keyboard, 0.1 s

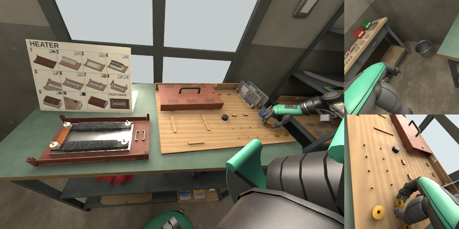R 534 422 408, 0 100 0, -80 1 59, 17, tips 15 30 124, 24 63 125, 6 62 125, -10 40 65, -21 39 58. L -525 282 -75, 0 100 -1, 92 -1 -40, 96, tips 15 12 123, 21 -106 124, 4 -106 125, -13 -107 122, -28 -104 102. Base. Head -35 37. Camera 449, 6 70 72, 100 -9 0

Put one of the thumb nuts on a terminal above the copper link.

R> x15 thumb -1 -1 0 index 0 -1 -1 ring 0 0 -1 little 1 0 -1
